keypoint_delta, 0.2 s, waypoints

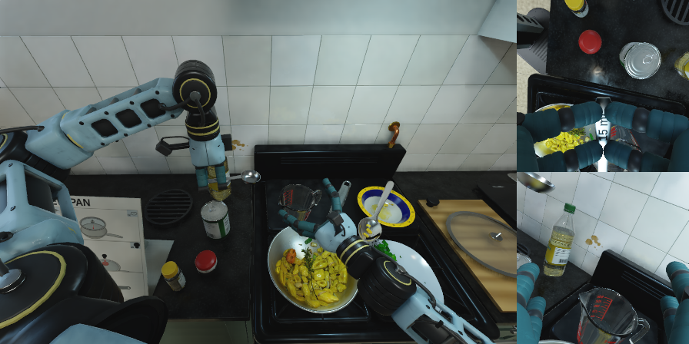R 120 398 343, -43 8 90, 82 -37 43, 112, tips 19 -66 131, 19 66 131, -19 66 131, -19 -66 131. L -102 340 348, 0 100 0, -22 0 98, 1, tips 19 9 108, 19 -8 107, -19 -8 107, -19 8 107. Base. Head 33 41. Camera 661, 0 66 75, 100 0 0

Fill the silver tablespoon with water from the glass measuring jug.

R513527482531498535568570489t500500500i500500500m500500500r500500500 L501500500498500505500500496t500498499i500502499m500502499r500499499 B500500500 E500500
